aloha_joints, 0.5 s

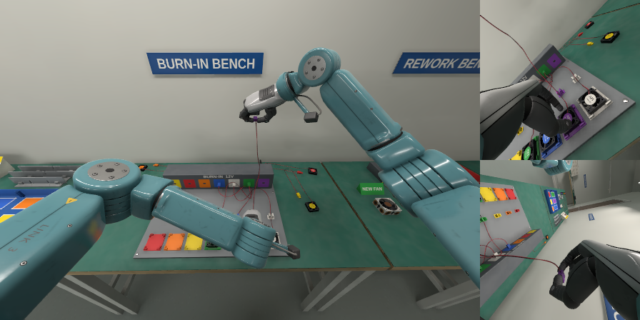R joints 91 18 -47 76 74 -73 -52, 650 -44 313, 58 6 -81, 0 100 7, 1, tips 17 34 106, 19 56 108, 7 45 63. L joints 92 5 -107 110 40 -90 113, 433 -39 29, 3 0 -100, -100 -1 -3, 12, tips 16 -31 124, 14 -71 126, 6 -44 74. Torso joints 256. Base. Head 0 37. Camera 176 0 517, 80 0 -60, 0 -100 0
[1.602, 0.086, -1.876, 1.918, 0.694, -1.573, 1.980, 0.12, 0.016, -0.031, 0.124, 0.014, -0.071, 0.126, 0.006, -0.044, 0.074, 1.582, 0.319, -0.824, 1.334, 1.295, -1.271, -0.913, 0.01, 0.017, 0.034, 0.106, 0.019, 0.056, 0.108, 0.007, 0.045, 0.063, 0.256, 0.000, 0.000, 0.000, 0.002, 0.643]

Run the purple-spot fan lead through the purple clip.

[1.718, 0.292, -1.832, 2.054, 0.739, -1.435, 1.766, 0.04, 0.015, -0.035, 0.124, 0.015, -0.062, 0.125, 0.006, -0.044, 0.074, 1.580, 0.320, -0.824, 1.336, 1.294, -1.270, -0.912, 0.00, 0.018, 0.041, 0.102, 0.021, 0.048, 0.104, 0.007, 0.045, 0.063, 0.257, 0.000, 0.000, 0.000, 0.002, 0.643]
